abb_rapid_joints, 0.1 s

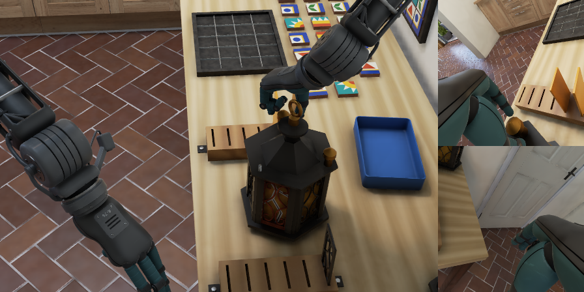R joints -45 15 0 119 13 -35 -4, 265 -260 1005, 1 0 -100, 98 17 1, 96, tips 15 -12 123, 21 106 124, 4 106 125, -13 107 122. L joints 59 42 -125 110 85 -52 -104, 149 173 999, 1 -1 -100, 98 20 1, 22, tips 15 -21 124, 15 -73 125, 6 -43 74, -10 -40 66. Torso joints 700. Base. Camera 733 -498 1752, -55 47 -69, 65 76 0
T_ROB_R: MoveAbsJ [-45.4,14.5,-0.1,119.1,13.3,-35.5,-4.2], vmax, fine, tool0;
T_ROB_R: g_MoveTo 96.0;
T_ROB_R: Set_thumb [14.9,-12.0,123.1];
T_ROB_R: Set_index [21.1,105.7,124.2];
T_ROB_R: Set_middle [3.9,106.3,125.3];
T_ROB_R: Set_ring [-12.6,106.7,121.6];
T_ROB_L: MoveAbsJ [59.1,42.1,-125.4,109.9,85.2,-52.1,-104.2], vmax, fine, tool0;
T_ROB_L: g_MoveTo 22.0;
T_ROB_L: Set_thumb [15.0,-21.0,123.9];
T_ROB_L: Set_index [15.2,-72.6,125.2];
T_ROB_L: Set_middle [6.2,-43.4,73.9];
T_ROB_L: Set_ring [-9.7,-39.9,65.7];
Set_torso [700.3];
Set_base [0.0,0.0,0.0];

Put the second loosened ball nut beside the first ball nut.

T_ROB_L: MoveAbsJ [58.9,42.1,-125.4,109.7,85.2,-52.0,-104.3], vmax, fine, tool0;
T_ROB_L: g_MoveTo 16.5;
T_ROB_L: Set_thumb [15.0,-25.0,123.9];
T_ROB_L: Set_index [15.2,-68.6,125.2];
T_ROB_L: Set_middle [6.1,-43.4,73.8];
T_ROB_L: Set_ring [-9.7,-39.9,65.4];
